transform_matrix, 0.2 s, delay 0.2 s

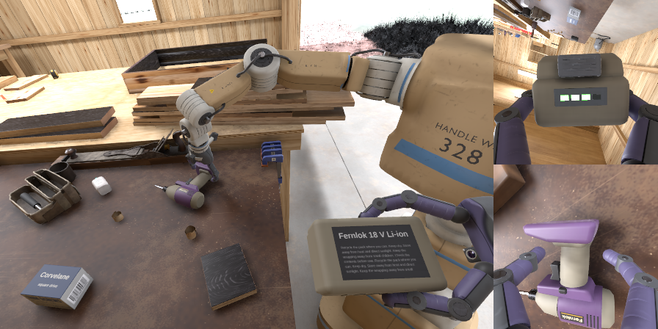R 373 -670 59, -8 -30 -95, -22 94 -28, 74, tips 0 -48 146, 0 44 147. L 472 -79 332, 65 -74 -20, 66 67 -34, 72, tips 0 50 146, 0 -39 146. Camera 675 -57 596, -50 -61 -62, -72 69 -10
right matrix: -0.973 -0.215 -0.085 0.373 -0.181 0.937 -0.300 -0.670 0.144 -0.276 -0.950 0.059; gripper: 0.074; thumb: 0.000 -0.048 0.146; index: 0.000 0.044 0.147
left matrix: -0.387 0.657 0.647 0.472 -0.090 0.672 -0.735 -0.079 -0.918 -0.342 -0.201 0.332; gripper: 0.072; thumb: 0.000 0.050 0.146; index: 0.000 -0.039 0.146

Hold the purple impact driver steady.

right matrix: -0.973 -0.215 -0.083 0.371 -0.182 0.937 -0.300 -0.677 0.142 -0.276 -0.950 0.035; gripper: 0.062; thumb: 0.000 -0.042 0.146; index: 0.000 0.036 0.147
left matrix: -0.384 0.658 0.648 0.471 -0.092 0.671 -0.736 -0.079 -0.919 -0.342 -0.198 0.333; gripper: 0.057; thumb: 0.000 0.015 0.140; index: 0.000 0.011 0.125
